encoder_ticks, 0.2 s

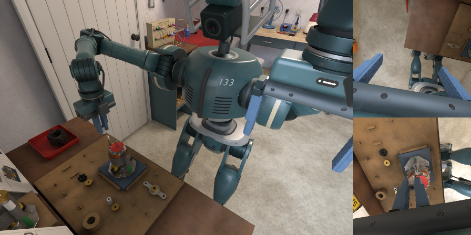R joints 123 59 -110 118 -72 90 -33, 388 -247 224, 1 0 -100, -100 1 -1, 12. L joints 156 43 -123 89 -45 109 -140, 380 258 448, 0 0 -100, 0 -100 0, 110. Torso joints 377. Base. Camera 635 229 640, -65 -45 -61, -58 82 1
3450,2715,796,3386,1232,3072,1668,12,3826,2533,653,3060,1534,3283,454,110,377,0,0,2048

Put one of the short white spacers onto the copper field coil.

3452,2731,798,3410,1234,3077,1679,0,3826,2533,653,3060,1533,3282,454,110,377,0,0,2048
